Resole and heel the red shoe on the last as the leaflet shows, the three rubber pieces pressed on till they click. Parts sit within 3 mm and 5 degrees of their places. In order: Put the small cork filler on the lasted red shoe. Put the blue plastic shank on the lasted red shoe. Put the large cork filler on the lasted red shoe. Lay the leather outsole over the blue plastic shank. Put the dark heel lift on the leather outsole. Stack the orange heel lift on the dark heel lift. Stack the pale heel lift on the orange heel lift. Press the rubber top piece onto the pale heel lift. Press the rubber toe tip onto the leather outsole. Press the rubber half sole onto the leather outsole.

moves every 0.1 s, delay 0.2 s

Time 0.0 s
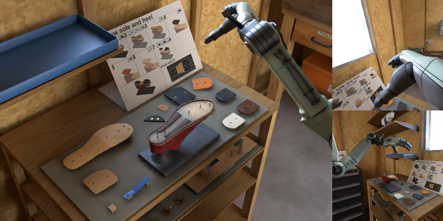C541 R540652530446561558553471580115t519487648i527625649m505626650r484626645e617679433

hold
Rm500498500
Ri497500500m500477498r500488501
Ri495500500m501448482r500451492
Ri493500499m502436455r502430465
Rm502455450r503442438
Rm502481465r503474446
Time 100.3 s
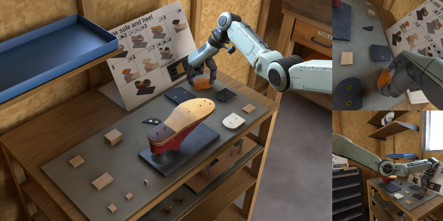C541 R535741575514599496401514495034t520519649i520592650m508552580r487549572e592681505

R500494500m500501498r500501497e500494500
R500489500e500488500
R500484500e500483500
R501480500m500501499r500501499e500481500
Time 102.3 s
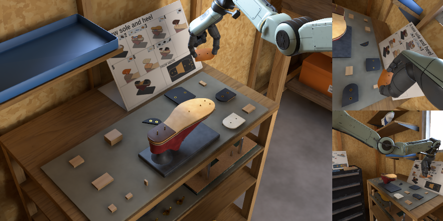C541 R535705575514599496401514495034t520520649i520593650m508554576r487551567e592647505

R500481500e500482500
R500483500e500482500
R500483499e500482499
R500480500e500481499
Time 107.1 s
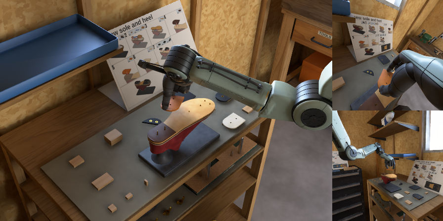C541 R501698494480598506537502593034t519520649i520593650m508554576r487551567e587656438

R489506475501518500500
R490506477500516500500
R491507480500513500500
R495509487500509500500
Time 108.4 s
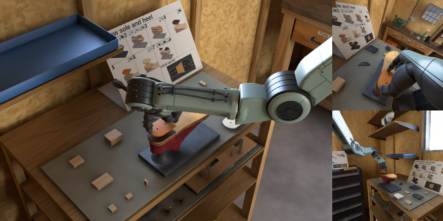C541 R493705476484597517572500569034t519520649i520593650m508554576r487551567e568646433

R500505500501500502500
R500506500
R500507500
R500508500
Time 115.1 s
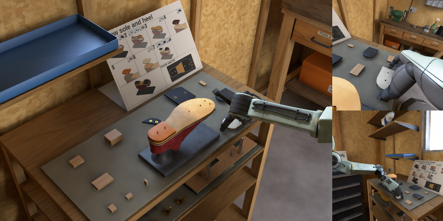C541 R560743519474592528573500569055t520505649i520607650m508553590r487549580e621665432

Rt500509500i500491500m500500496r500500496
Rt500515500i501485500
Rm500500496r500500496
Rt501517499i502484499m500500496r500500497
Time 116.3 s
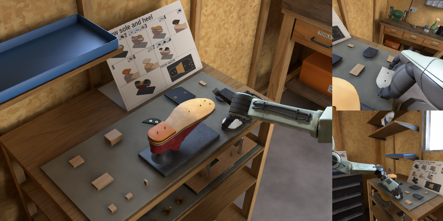C541 R560743519474592528573500569047t520511649i520601650m508553579r487550570e621665431

R496462483m500501499r500501499
R494456479
R492455476
R489456474
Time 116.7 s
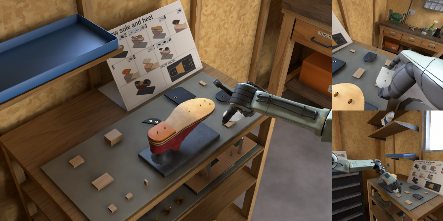C541 R559730515474592528573500569048t520511649i520601650m508554576r487551568e625665428

R483460471
R475467469
R467476468
R461486468
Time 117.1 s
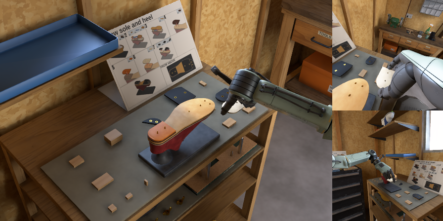C541 R554710503474592528573500569048t520511649i520601650m508555576r487551567e627665427

R456494469
R453498472
R452501475
R451502478
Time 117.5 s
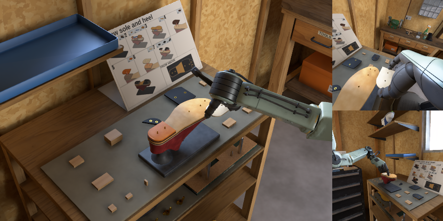C541 R537703489474592528573500568048t520511649i520601650m508555576r487551567e615664430

R449502481
R448503485
R452504488
R458505491
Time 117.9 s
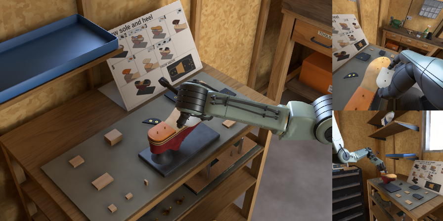C541 R512704479474592528573499568048t520511649i520601650m508555576r487551567e590658430

R469506494
R482508496
R492507498
R498503499
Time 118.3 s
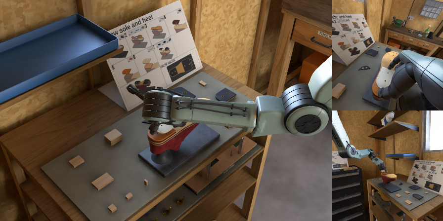C541 R497706476474592528573499568048t520511649i520601650m508555576r487551567e578652430

hold
R500500500
hold
hold
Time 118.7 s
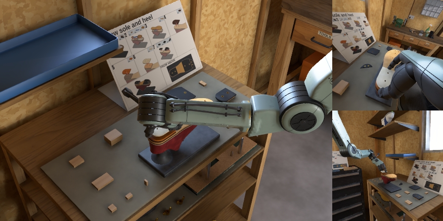C541 R495708475474592528573500569048t520511649i520601650m508555576r487551567e576651430

R500502501499500499500
R501504501
R500505501499499499500
R500505501
R500505500
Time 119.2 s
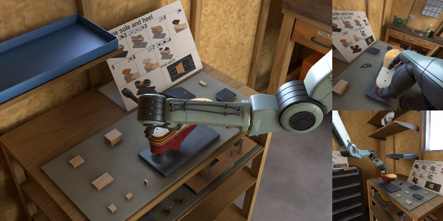C541 R495709475475593527573500569048t520511649i520601650m508555576r487551567e575651430

R500505500
R500503500
hold
hold
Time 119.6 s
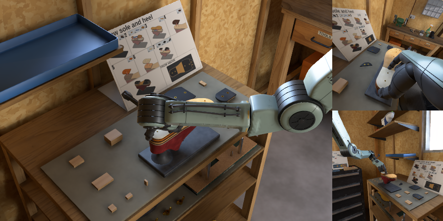C541 R495712475475593526572500569048t520511649i520601650m508555576r487551567e575650430

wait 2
Rt500508500i500492500
Rt499500500i500499500
Rt500499500i500501500
hold
Rt500499500i500501500
Rt500499500i500501500
Rt500495500i500505500m500500501r500500501
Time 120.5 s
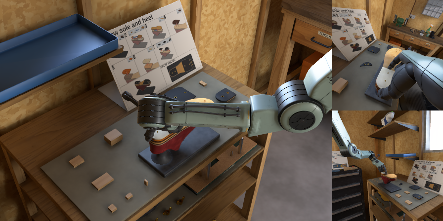C541 R495712475475593526572500569051t520509649i520603650m508555576r487551567e575650430

Rm500499506r500498506
Rm500500507r500499506
Ri500502500m500500507r500499506
Ri500502500m500500506r500499506
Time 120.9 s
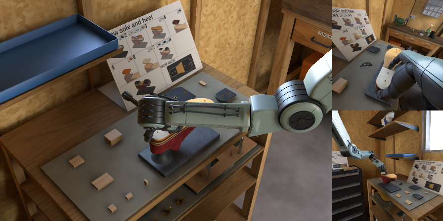C541 R495712475475593526572500569056t520505649i520607650m508554578r487551569e575650430

Rm500499505r500499505
Rm500499504r500499504
Rm500499503
hold
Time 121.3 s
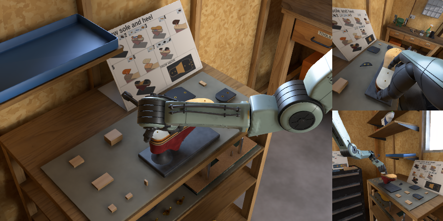C541 R495712475475593526572500569058t520504649i520609650m508554587r487549578e575650430

R500495500
R501488500
R504483505t500502500i500497500
R510482514t500506500i500494500
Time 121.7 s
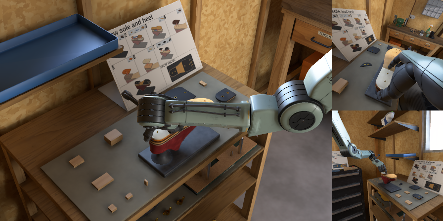C541 R495710475475593526572500569058t520504649i520609650m508552590r487548580e575650430

R518485524t500509500i500491500
R525488534501501501500t500510500i500490500
R529490540t500503500i500497500m500500499
R531490543t500498500m499500500
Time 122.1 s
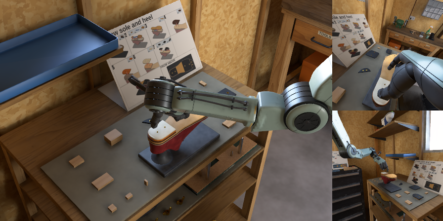C541 R501703483475593526572500569047t520511649i520602650m508552590r487548580e580653432

R532492543501500500500t500500499i500498500
R532494543t499500500i500499500m500500501
R531498543502501501500t500507500i500493500m501500499r500500499
R532503543t500502500i500499500m501500500r500500501
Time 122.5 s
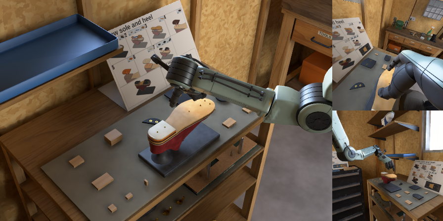C541 R515699502474593526572501569043t520513649i520598650m507552589r487548580e590658437

R532510543t500503500i500498500r500500501
R531516542502500500500t499500500i500501500
R529522540502500501500t500501500
R528526538t501500500
